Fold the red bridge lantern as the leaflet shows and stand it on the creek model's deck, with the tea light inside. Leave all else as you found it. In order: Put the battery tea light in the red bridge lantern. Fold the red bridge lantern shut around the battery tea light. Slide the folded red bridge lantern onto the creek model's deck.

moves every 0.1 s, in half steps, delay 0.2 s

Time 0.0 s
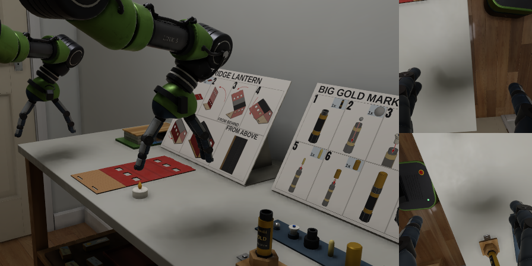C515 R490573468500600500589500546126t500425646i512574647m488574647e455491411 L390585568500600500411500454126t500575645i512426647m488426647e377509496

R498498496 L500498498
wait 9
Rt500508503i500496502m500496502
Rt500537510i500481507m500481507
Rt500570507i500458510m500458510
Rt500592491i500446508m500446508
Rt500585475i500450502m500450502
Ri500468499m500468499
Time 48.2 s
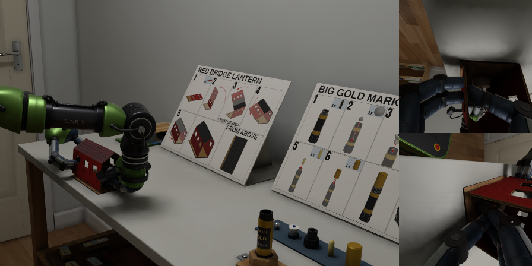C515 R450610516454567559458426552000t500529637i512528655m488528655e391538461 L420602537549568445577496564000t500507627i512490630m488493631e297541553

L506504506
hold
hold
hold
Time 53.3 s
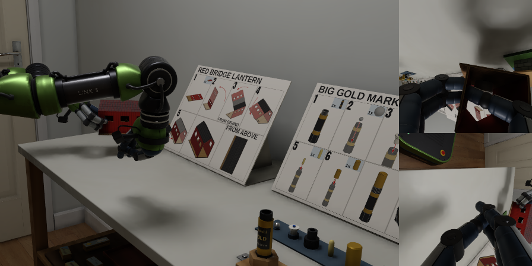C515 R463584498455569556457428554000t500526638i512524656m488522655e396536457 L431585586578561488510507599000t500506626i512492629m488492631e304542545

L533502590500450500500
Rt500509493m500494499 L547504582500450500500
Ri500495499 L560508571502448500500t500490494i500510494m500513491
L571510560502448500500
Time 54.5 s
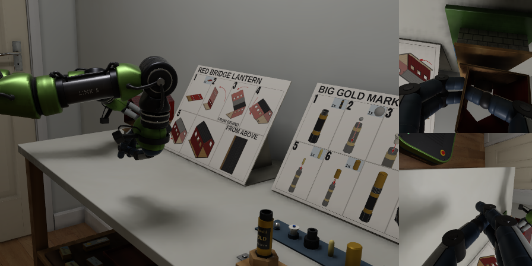C515 R463584499455569556457428554000t500527638i512525656m488523655e396536457 L453588619567561543442506581000t500506626i512492629m488492631e342544558

hold
Rt500508493
Ri500495499 L498500498500502500500
Rm500494499 L498502498496506496500
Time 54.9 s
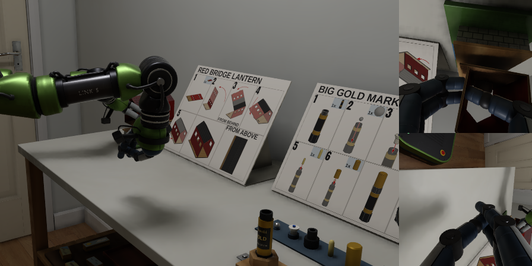C515 R463584499455569556457428554000t500526638i512524656m488522656e396536457 L453588619566561544441506580000t500506626i512492629m488493631e344544558

Rm500494498 L496508496492512494500
Ri500495499 L494514496490516493500
Rt500509494 L494520496490518493500
L494518498
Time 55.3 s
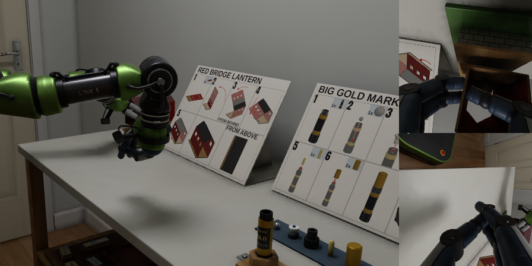C515 R463584498455569556457428554000t500526638i512523655m488522655e396536457 L454589619568561541443509582000t500506626i512492629m488493631e343544558

Ri500495499m500494499 L496514498
Rt500508493 L498508498498502498500
Rt500507493m500493500 Lt500492496i500507496m500510492
Rt500507492i500494500 Lt500497499i500503499m500504498
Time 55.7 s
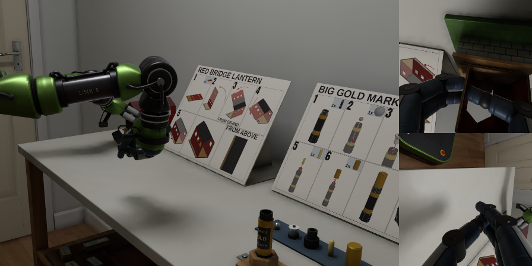C515 R463584499455569556457428554000t500527638i512524655m488522655e396536457 L453592619573561533450514585000t500506626i512492629m488493631e340545558

Rt500507493 Lt500501500i500499500m500499500
Rt500508493i500494499 Lt500502500i500498500m500498500
Ri500495499 Lt500503499i500497499m500497499
Lt500504499i500496499m500496499
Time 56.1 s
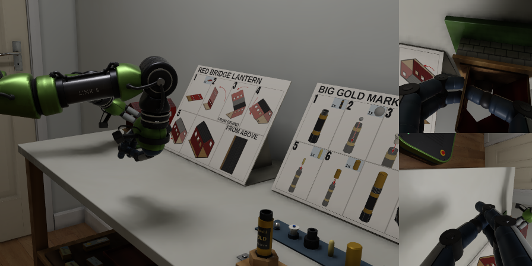C515 R463584499455569556457428554000t500526638i512524656m488522656e396536457 L453592618573561532450515585000t500508627i512491630m488491632e340545558

Rt500509493m500494498 Lt500512501i500491500m500490499
Lt500513502i500492501
Rt500509494i500495500 Lt500508503i500494502m500494500
Rt500508494
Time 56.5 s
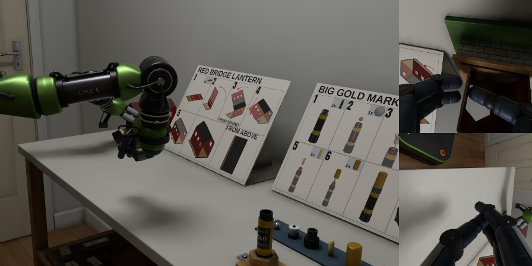C515 R463584499455569556457428554000t500526638i512523655m488522655e396536457 L453592618573560532450515585012t500515627i512485629m488485631e340545558

Rm500494499
Rt500508493i500494499
Rm500493500
Rt500508492
Rt500508493m500493500
Rt500508493i500495498m500493499
hold
Ri500495499 L490494497
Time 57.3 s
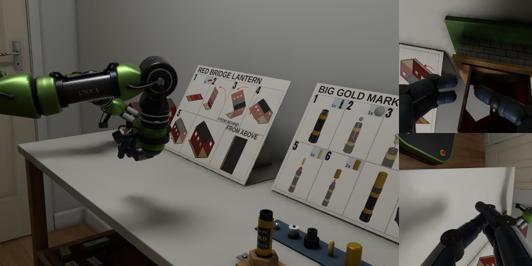C515 R463584499455569556457428554000t500526638i512524655m488523655e396536457 L453592618573560532450515585022t500520630i512481631m488481631e340545558

Ri500495500 L477486489502500498500
Rt500508494m500493498 L457472480
L440454471
Ri500495500 L432438468
L432430468
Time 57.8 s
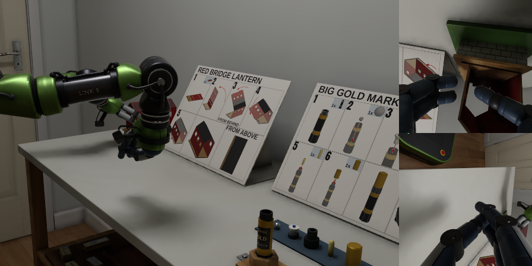C515 R463584499455569556457428554000t500526638i512523655m488522655e396536457 L450591617573560533450515585022t500520630i512481631m488481631e336545557

L440432471
Rt500508493m500494499 L453444479
Rm500494500 L467460484
L481478491
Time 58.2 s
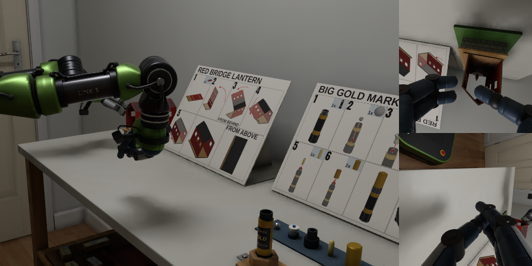C515 R463584498455569556457428554000t500527638i512524656m488522655e396536457 L439579612573560533450514585022t500520630i512481631m488481631e325545553

hold
hold
Ri500495499m500493499
hold
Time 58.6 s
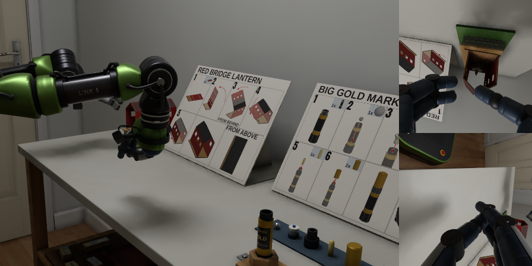C515 R463584498455569556457428554000t500526638i512524656m488523655e396536457 L436575611573560533450514585022t500520630i512481631m488481631e321545552

Ri500495498m500493498
Rt500508494
Ri500495499 L498498500
Ri500495500
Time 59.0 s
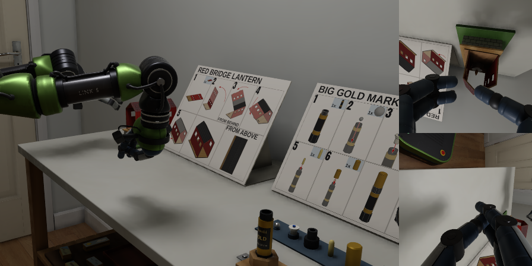C515 R463584499455569556457428554000t500527638i512523655m488522655e396536457 L436575611573560533450514585022t500520630i512481631m488481631e321545552

hold
Ri500494500
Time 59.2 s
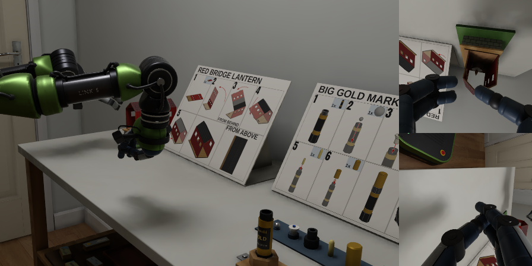C515 R463584499455569556457428554000t500527638i512524655m488522655e396536457 L436575611573560533450514585022t500520630i512481631m488481631e321545552

Rm500493498
Rm500493499
Ri500494499
Rt500507493
Rm500493500
hold
Rt500508493
Ri500495499
hold
Ri500495498
Rt500508494i500495499m500493498
hold
Ri500495500
hold
Ri500495500
hold
Ri500495501
Rt500508495i500494500m500494498
Ri500494500
Rt500508494i500495499m500494499
hold
Rt500507493
Ri500494499m500493500
Rt500507493
Ri500494498
hold
hold
Ri500495499
Rt500508494
Ri500495500m500493498
hold
hold
Ri500494500
Rt500507494
Ri500494500
hold
Rt500508493i500494499m500494500
hold
hold
hold
Rt500508493i500495499
hold
Ri500495498
hold
Rt500508494i500495498m500493498
Ri500495499
hold
Ri500494500
hold
Rt500507495i500494501
hold
Rt500507494i500494500
Ri500494499
Rt500507493m500493500
hold
hold
Rt500508493i500495499
hold
hold
Ri500495499
Rt500508494i500495498m500493498
hold
Ri500495499
hold
hold
Ri500494500
hold
Rt500507495i500494501m500493498
Ri500494500
Ri500494500
Rt500507494i500494499m500494499
Rt500507493m500494500
hold
Ri500494498
Rt500508493
hold
Ri500495499
Rt500508494
hold
Ri500495500
hold
Rm500493498
Rt500508494
hold
Rm500494499
hold
Rt500507493m500494500
Ri500494499
hold
hold
Ri500495499
Rt500508494
Ri500495498m500494499
hold
Ri500495499m500493498
Rm500493498
hold
Rt500507495i500494500
hold
Ri500494501
hold
Rt500507494i500494500
Rt500507493i500494499m500494500
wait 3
Ri500495499
Rt500508494
Ri500495498
Rm500494499
Rm500494498
Ri500495499
Ri500495500
Rt500507495
hold
hold
Rt500507494
Rm500493500
Rt500507493
Ri500494499m500493500
Rt500507494
Rm500493499
Ri500495499
Rm500493498
hold
Ri500495500
hold
Rt500508495
hold
Rt500508494
hold
Rt500507493i500494499m500493500
hold
hold
Rm500493499
Ri500495499
Ri500495498m500493498
Rt500508494
Ri500495499
Ri500495500
hold
Ri500494500m500493498
Rt500507495i500494500
done
